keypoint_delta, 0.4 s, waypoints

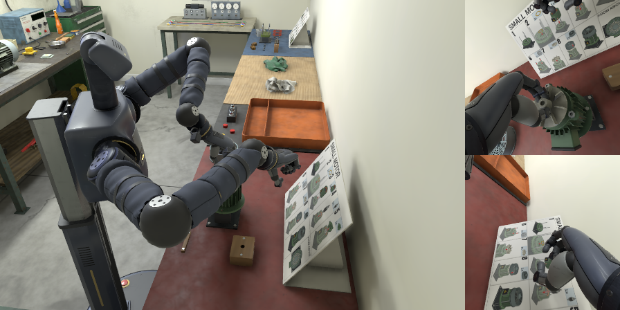R 151 630 853, 34 94 8, 49 -25 84, 10, tips 17 29 106, 18 64 108, 7 43 74, -10 41 66, -22 39 60. L -34 674 982, 1 100 0, -99 1 -12, 13, tips 15 -33 124, 23 -61 125, 6 -61 124, -10 -43 56, -22 -42 51. Base. Camera 873, -1 54 84, 100 1 0

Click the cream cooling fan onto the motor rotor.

R503501501497501495502499502t500499501i500501500m500500500r500500500l500500499 L501495502512500500486501497t503474490i498512496m500509497r499500500l500500500 B500500500
